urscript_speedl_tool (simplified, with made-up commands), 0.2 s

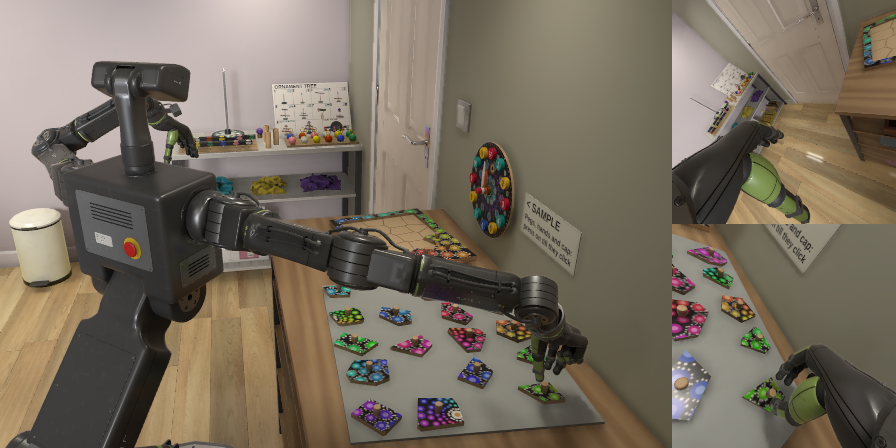R 391 685 894, 0 100 -1, 77 0 64, 26, tips 15 26 125, 24 67 126, 6 67 125, -10 40 66, -21 39 59. L -450 513 1648, 0 100 0, -49 0 -87, 96, tips 15 12 123, 21 -106 124, 4 -106 125, -13 -107 122, -28 -104 102. Base. Camera 748, 0 40 92, 100 0 0

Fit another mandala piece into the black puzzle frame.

right: speedl(in_tool([-0.001, 0.000, 0.082, 0.00, 0.00, 0.00]), a=5)
right: rq_move(186)
right: set_thumb([0.000, 0.000, 0.000])
right: set_index([0.000, 0.000, 0.000])
right: set_middle([0.000, 0.000, 0.000])
right: set_ring([0.000, 0.000, 0.000])
right: set_little([0.000, 0.000, 0.000])
left: speedl(in_tool([0.000, 0.000, 0.000, 0.00, 0.00, 0.00]), a=5)
left: rq_move(0)
left: set_thumb([0.000, 0.000, 0.000])
left: set_index([0.000, 0.000, 0.000])
left: set_middle([0.000, 0.000, 0.000])
left: set_ring([0.000, 0.000, 0.000])
left: set_little([0.000, 0.000, 0.000])
set_base([0.000, 0.000, 0.00])
